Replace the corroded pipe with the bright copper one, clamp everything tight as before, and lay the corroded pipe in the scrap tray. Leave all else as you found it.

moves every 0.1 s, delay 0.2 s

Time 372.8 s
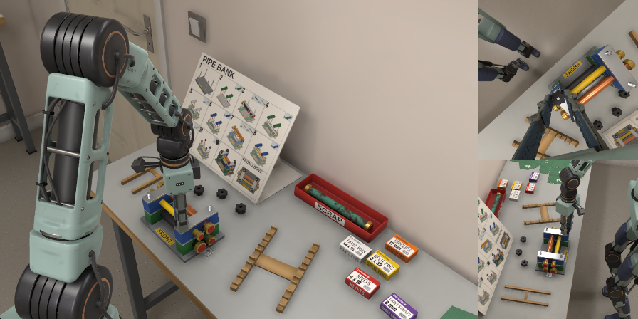C539 R468714457500600500484500599029e449577403

R499499500499557500500
R499499500499556500500
R499499500499556500500
R499499500499554500500
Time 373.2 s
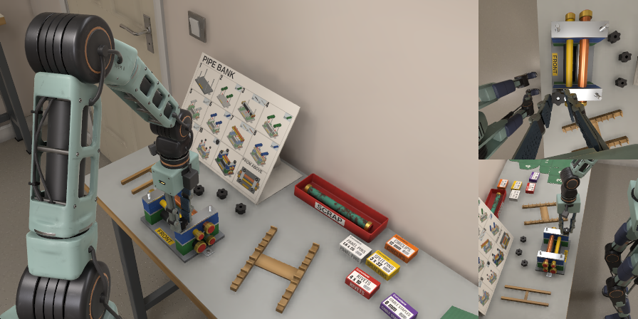C539 R468714457500600501564499577029e443577404

R499499501500546500500
R499499501500535500500
R499499501500520500500
hold
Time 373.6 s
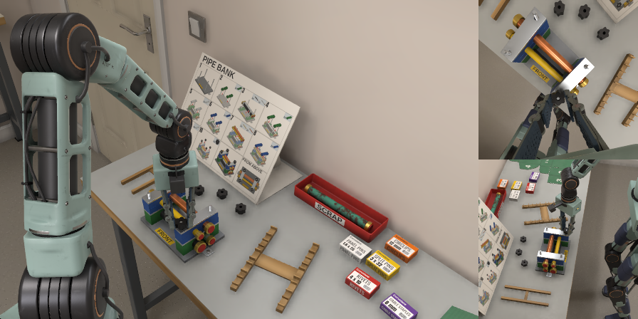C539 R468714457500600500600500510029e438578406

hold
R499499501500501500516
hold
hold
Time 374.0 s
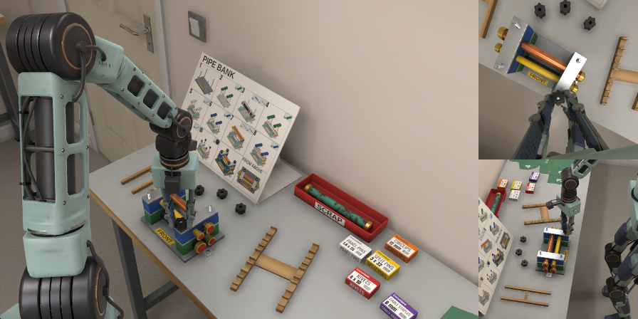C539 R468714457500600500600500493029e437578407

hold
R501498500500498500500
R502485501500491500500
R506473505500481500500
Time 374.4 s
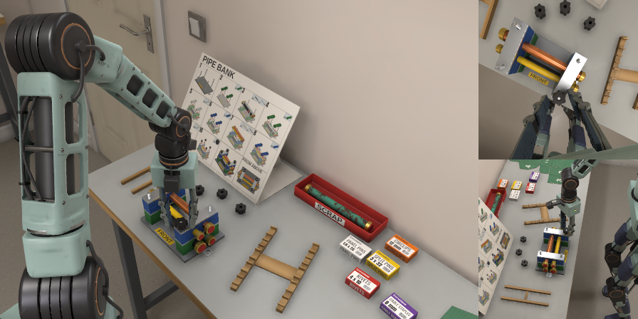C539 R467713457500600500600500492045e436578407

R516476515500465500500
R527486526500452501500
R534495534500447501500
R537499537500446500500
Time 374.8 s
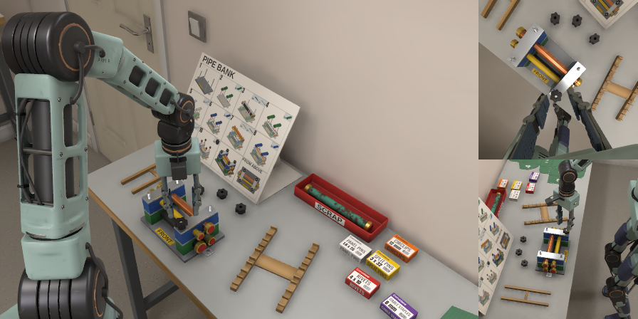C539 R471705460500600500597499523045e439576403

R537501537500446500500
R538501538501445500500
R538502538501445501500
R536504535501446500500
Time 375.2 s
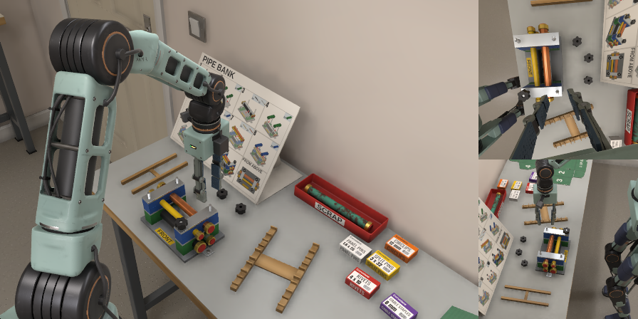C539 R486703476500600499551501586045e451584413

R528514528502446500500
R519526520502445500500
R509539510501447500500
R502547503501448500500e525522506
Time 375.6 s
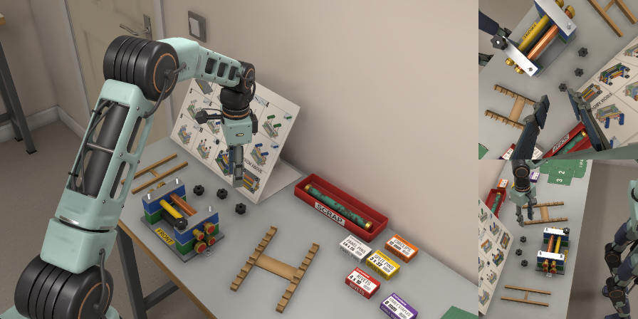C539 R500705489500600499480501598045e465596422

R499544500502455500500e521519504
R500534499502465500500e515516503
R499518500501480500500
R499506500
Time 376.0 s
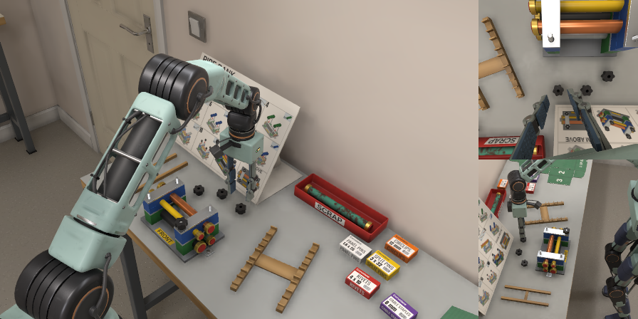C539 R504725493500600499413500549045e476606426

hold
hold
R500507500
R500515500
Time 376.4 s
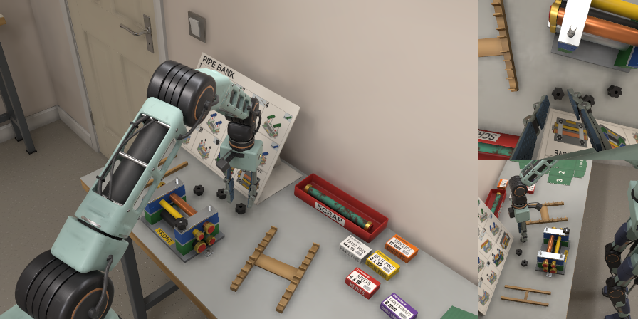C539 R504730493500600500405500533045e478609426

R500517500
R500514499
R500507499
hold
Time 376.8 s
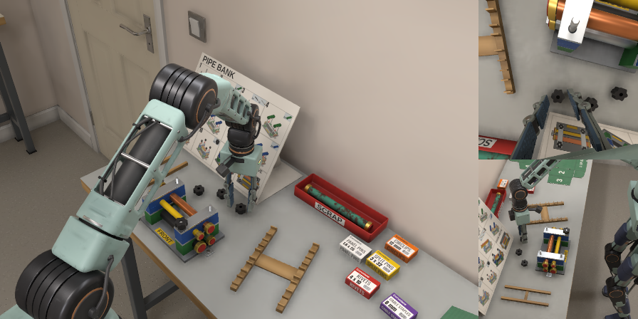C539 R504735493500600500406500533045e478611428

R500500500
hold
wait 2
R500500500500500500460
R500500500500500500460
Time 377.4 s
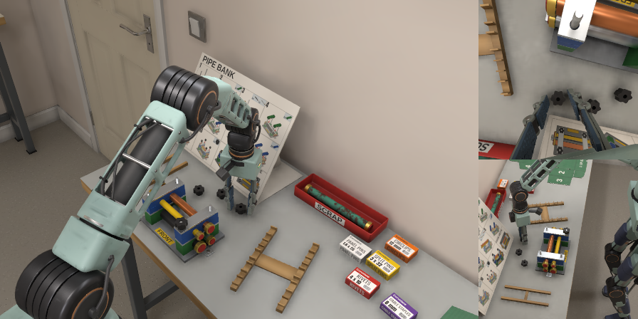C539 R504736493500600500406500533045e479612428

R500500500500500500460
R500500500500500500466
hold
hold
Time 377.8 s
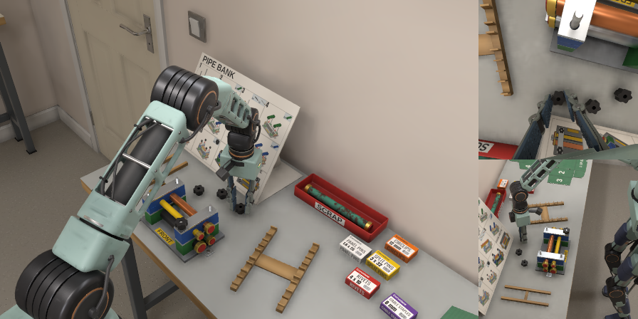C539 R504736493500600500406500533029e479612428

R500493500500493500500
R500480500500482500500
R500469500500469500500
R500466500500457500500
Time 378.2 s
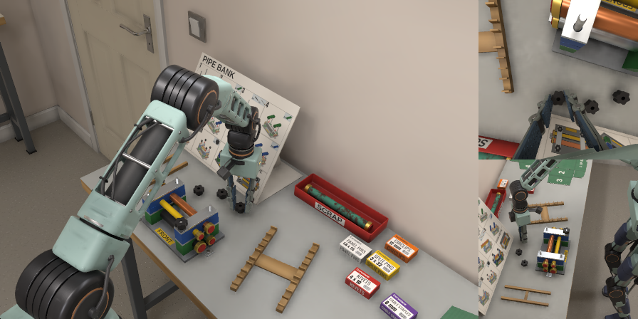C539 R504735493500600500404500529029e479612428

R501466500500451500500
R501466500500449500500
R500466500500448500500
R499469499500448501500
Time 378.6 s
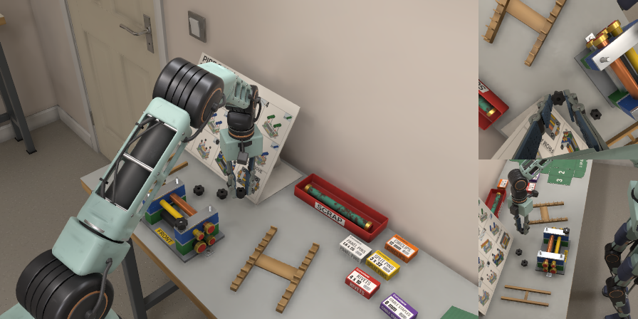C539 R504721493500600500405500470029e481605421

R496473497500449501500
R492478492500449500500
R486486486500449500500
R482493480500448500500
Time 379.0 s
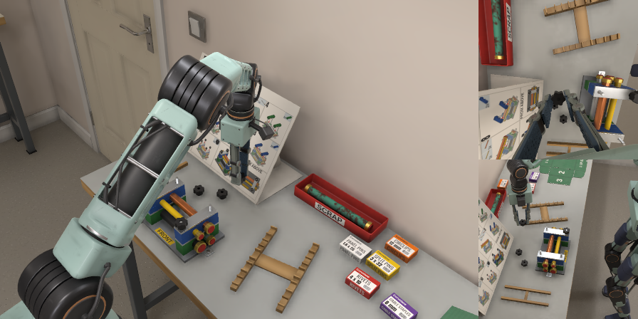C539 R503707492500600500454500411029e485601414

R480498477500449500500
R477499476500449501500
R477500475500448501500e509493479
R479502477500449500500e510496480
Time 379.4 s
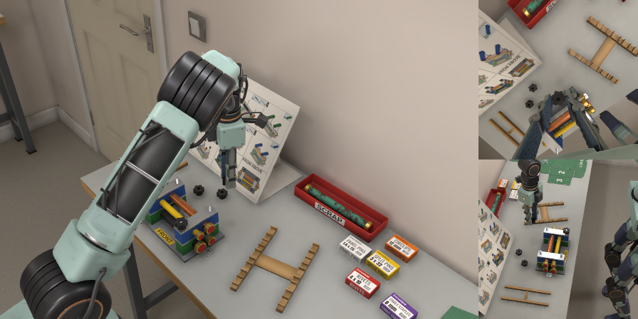C539 R494703483501600500540500408029e486595406

R482506480500449500500e511500485
R486513485499450501500
R492513492499463501500
R497507497500482501500
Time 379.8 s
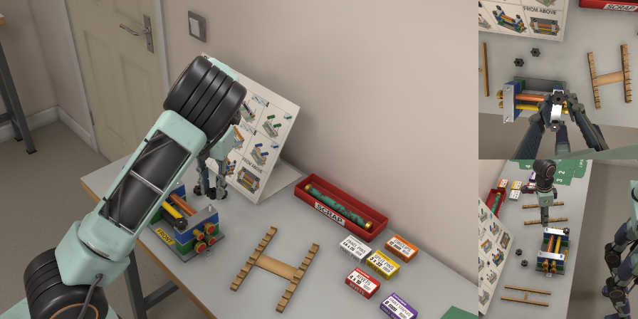C539 R485705473501600501593500463029e490593397

hold
hold
hold
hold
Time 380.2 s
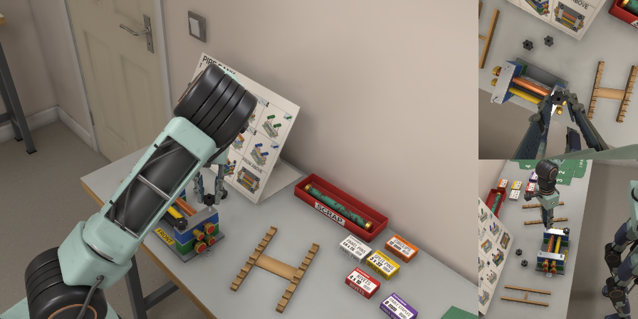C539 R484708472500600500599500488029e493595396

R501501500
R501501501
R501504501
R500507500
R500510500
R500511500
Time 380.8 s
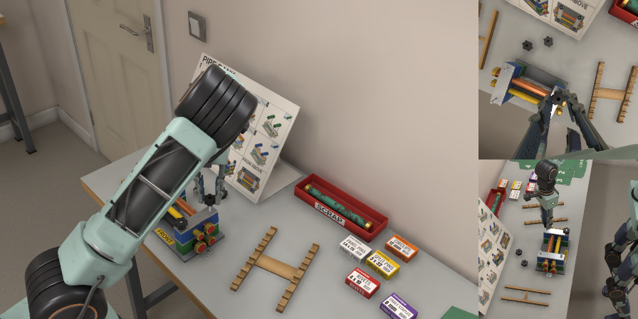C539 R484708472500600500599500487029e494596396

R500508500
hold
R500502500
hold
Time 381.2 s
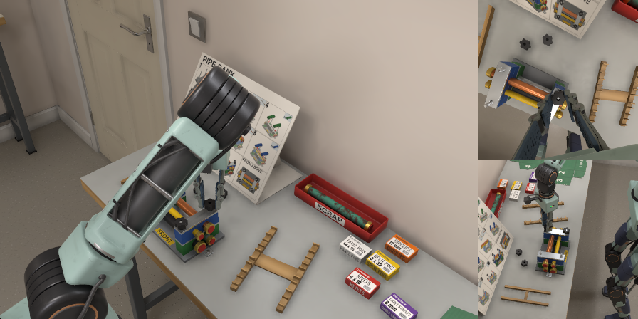C539 R484713472500600500599500487029e494597398

R500502500500504500500
R500502500500524500500
R500501500500546500500
R500501500499556500500
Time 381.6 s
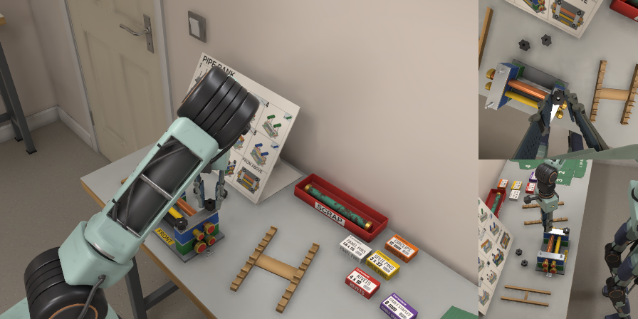C539 R484713472500600500599500485029e494597398

R500501499499558500500
R499501499499557500500
R499501499499558499500
R499501499499558500500
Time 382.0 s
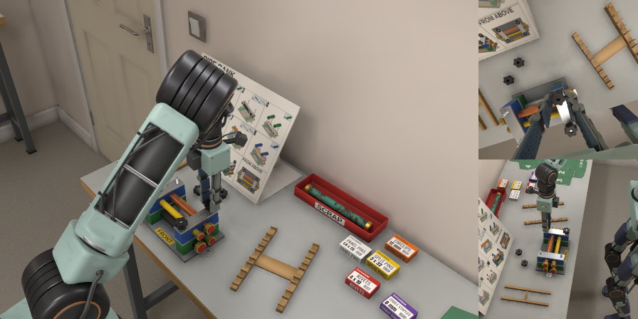C539 R485713472500600501551501414029e487592400

R499501499499557500500
R499501499499558500500
R499501499499558500500
R499501499499557500500
